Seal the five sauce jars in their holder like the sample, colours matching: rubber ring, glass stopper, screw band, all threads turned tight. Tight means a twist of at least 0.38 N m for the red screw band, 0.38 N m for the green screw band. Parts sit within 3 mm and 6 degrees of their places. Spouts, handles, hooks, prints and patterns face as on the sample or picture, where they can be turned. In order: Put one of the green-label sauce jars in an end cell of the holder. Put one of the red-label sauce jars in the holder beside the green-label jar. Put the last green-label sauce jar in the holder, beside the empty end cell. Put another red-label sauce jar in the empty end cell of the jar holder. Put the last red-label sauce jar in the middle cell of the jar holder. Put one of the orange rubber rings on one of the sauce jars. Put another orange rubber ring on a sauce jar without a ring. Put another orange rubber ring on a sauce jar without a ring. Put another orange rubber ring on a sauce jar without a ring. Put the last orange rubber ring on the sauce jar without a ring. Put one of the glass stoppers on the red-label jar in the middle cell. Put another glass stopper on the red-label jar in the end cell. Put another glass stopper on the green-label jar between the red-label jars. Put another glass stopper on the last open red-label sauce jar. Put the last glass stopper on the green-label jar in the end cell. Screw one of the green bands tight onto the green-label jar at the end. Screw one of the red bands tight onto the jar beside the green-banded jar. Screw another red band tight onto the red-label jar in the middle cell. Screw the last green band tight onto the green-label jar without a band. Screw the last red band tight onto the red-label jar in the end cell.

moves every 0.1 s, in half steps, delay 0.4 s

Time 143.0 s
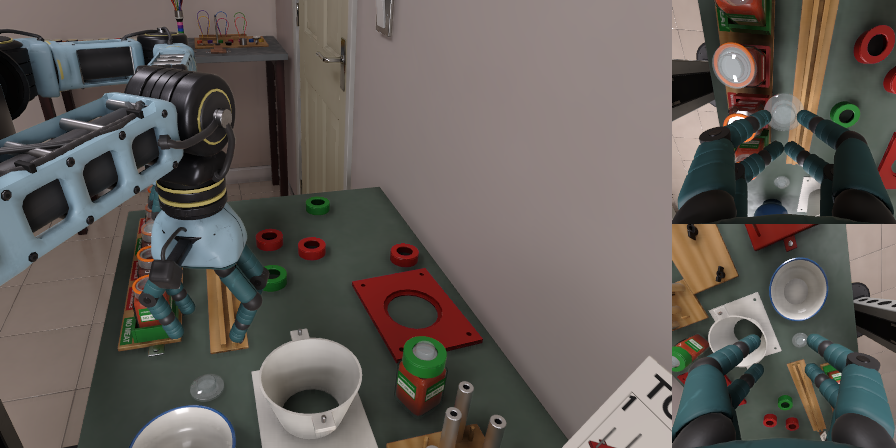C531 R466587348500600500400500507047t519468631i519532631m481532631r481468631e429539281 L435603418501600500596499528026t519521631i519479631m481492627r481508627e418553492

hold
hold
hold
hold
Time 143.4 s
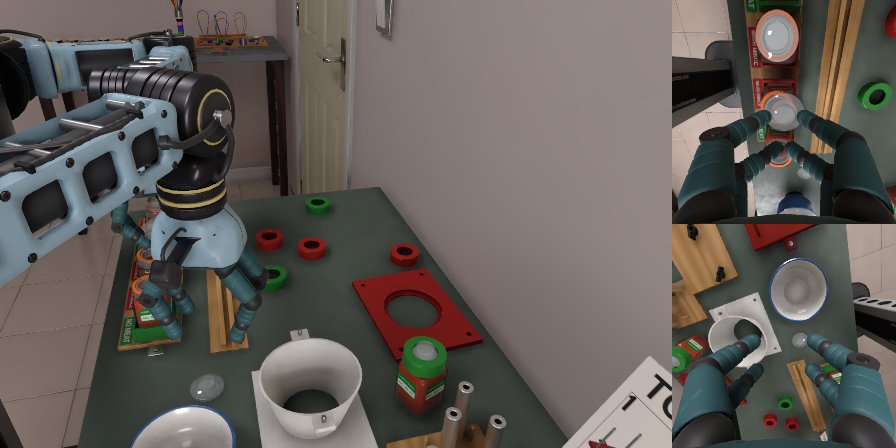C531 R466587348500600500400500507047t519468631i519532631m481532631r481468631e429539281 L428602410500600500597500524026t519521631i519479631m481492627r481508627e421553486

hold
L497508501
L497516501
L497522501
L497524501
L497520501501500498500
